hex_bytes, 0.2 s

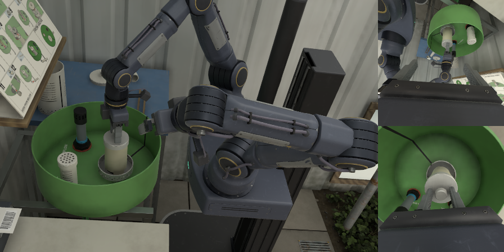R -125 811 923, -1 100 0, 38 0 -93, 40. L 24 567 693, -26 73 63, -92 0 -39, 110. Base. Camera 1749, 8 63 77, 99 -13 0

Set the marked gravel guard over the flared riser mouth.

7FD7F779C800800800A31800800800800800800000800800800
